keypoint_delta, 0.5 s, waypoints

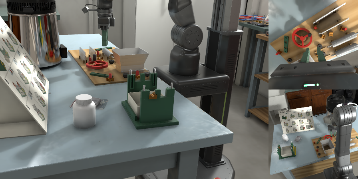R -125 310 1371, 0 100 0, 3 0 100, 26. Base. Camera 1256, 1 36 93, 100 -3 0

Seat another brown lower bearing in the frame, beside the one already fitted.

R468545591499499502503499502 B500500500
